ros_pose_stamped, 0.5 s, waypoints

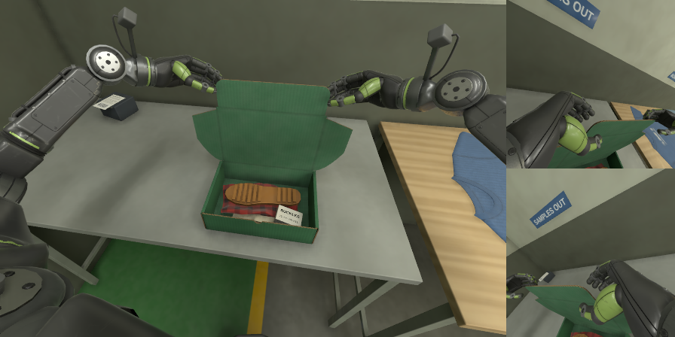R 615 31 341, -19 88 -44, 98 21 -1, 38, tips 15 20 124, 21 74 125, 4 73 125, -13 74 121, -28 76 110. L 560 308 348, 19 -88 -44, -98 -21 0, 38, tips 15 -20 124, 21 -73 126, 4 -73 125, -13 -74 122, -27 -76 109. Base. Head 21 46. Camera 99 31 597, 65 25 -72, 36 -93 0
right_pose: {position: {x: 0.6148, y: 0.0306, z: 0.3408}, orientation: {x: -0.534, y: -0.658, z: -0.330, w: 0.415}}
right_gripper: {position: 0.0381}
right_thumb: {thumb_x: 0.0152, thumb_y: 0.0203, thumb_z: 0.1238}
right_index: {index_x: 0.0206, index_y: 0.0735, index_z: 0.1254}
right_middle: {middle_x: 0.0041, middle_y: 0.0732, middle_z: 0.1249}
right_ring: {ring_x: -0.0127, ring_y: 0.0739, ring_z: 0.1213}
right_little: {little_x: -0.0276, little_y: 0.0760, little_z: 0.1096}
left_pose: {position: {x: 0.5596, y: 0.3076, z: 0.3478}, orientation: {x: 0.659, y: -0.533, z: 0.413, w: 0.332}}
left_gripper: {position: 0.0377}
left_thumb: {thumb_x: 0.0151, thumb_y: -0.0203, thumb_z: 0.1242}
left_index: {index_x: 0.0208, index_y: -0.0731, index_z: 0.1256}
left_middle: {middle_x: 0.0041, middle_y: -0.0730, middle_z: 0.1253}
left_ring: {ring_x: -0.0128, ring_y: -0.0742, ring_z: 0.1219}
left_little: {little_x: -0.0273, little_y: -0.0758, little_z: 0.1094}
base: {forward: 0.0000, left: 0.0000, turn_left: 0.000}
head: {pan: 0.365, tilt: 0.799}

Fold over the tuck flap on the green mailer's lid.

right_pose: {position: {x: 0.6116, y: 0.0516, z: 0.3307}, orientation: {x: -0.532, y: -0.661, z: -0.328, w: 0.417}}
right_gripper: {position: 0.0384}
right_thumb: {thumb_x: 0.0153, thumb_y: 0.0200, thumb_z: 0.1239}
right_index: {index_x: 0.0205, index_y: 0.0737, index_z: 0.1254}
right_middle: {middle_x: 0.0041, middle_y: 0.0741, middle_z: 0.1249}
right_ring: {ring_x: -0.0128, ring_y: 0.0738, ring_z: 0.1213}
right_little: {little_x: -0.0276, little_y: 0.0759, little_z: 0.1096}
left_pose: {position: {x: 0.5642, y: 0.2884, z: 0.3371}, orientation: {x: 0.658, y: -0.536, z: 0.413, w: 0.332}}
left_gripper: {position: 0.0379}
left_thumb: {thumb_x: 0.0148, thumb_y: -0.0205, thumb_z: 0.1242}
left_index: {index_x: 0.0207, index_y: -0.0732, index_z: 0.1256}
left_middle: {middle_x: 0.0040, middle_y: -0.0722, middle_z: 0.1246}
left_ring: {ring_x: -0.0128, ring_y: -0.0746, ring_z: 0.1218}
left_little: {little_x: -0.0272, little_y: -0.0757, little_z: 0.1095}
base: {forward: 0.0003, left: -0.0001, turn_left: 0.001}
